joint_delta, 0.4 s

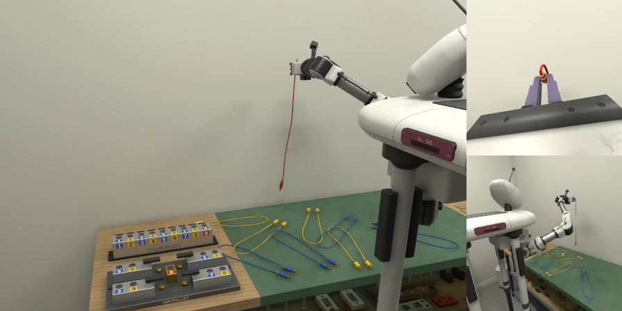R joints 38 109 -58 85 41 -66 52, 931 53 643, 100 -1 -7, -1 -100 2, 13. Torso joints 668. Base. Camera -590 728 774, 93 -25 -29, -26 -96 -2

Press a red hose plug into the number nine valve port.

R501500500500500500500487 B498564500
